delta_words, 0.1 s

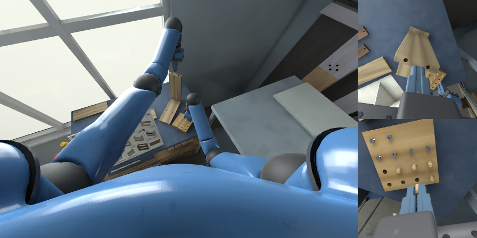R 77 735 387, 0 100 0, 53 0 85, 6. L -23 502 615, 0 100 0, 97 0 -24, 0. Base. Head -2 62. Camera 1677, 0 88 47, 100 0 0

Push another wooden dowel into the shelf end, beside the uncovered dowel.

R up 1 tipaway 0 close 6 L right 0 open 1 B500500500
